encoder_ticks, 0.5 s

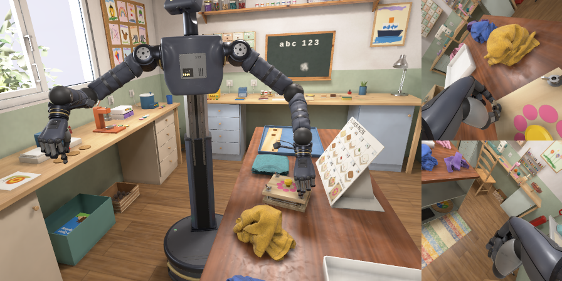R joints 27 57 -17 91 53 -67 11, 578 -445 294, 0 -1 -100, 100 0 0, 0, tips 21 44 80, 17 48 125, 6 43 74, -10 40 66, -22 39 60. L joints 21 52 -43 78 55 -32 -9, 537 387 75, 4 12 -99, -92 40 1, 7, tips 15 -31 124, 15 -62 125, 6 -44 75, -10 -40 66, -21 -39 59. Torso joints 884. Base. Camera 1413 5 629, -94 4 -34, 6 100 -5
2354,2692,1854,3085,2650,1290,2175,0,21,44,80,17,48,125,6,43,74,-10,40,66,-22,39,60,2281,2640,1561,2935,2672,1687,1941,7,15,-31,124,15,-62,125,6,-44,75,-10,-40,66,-21,-39,59,884,0,0,2048

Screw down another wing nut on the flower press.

2354,2692,1853,3085,2649,1290,2174,0,21,44,80,17,48,125,6,44,74,-10,40,67,-22,39,60,2352,2630,1536,2796,3153,1578,1167,0,16,-36,123,16,-57,124,6,-43,73,-10,-40,64,-21,-39,58,884,0,0,2048
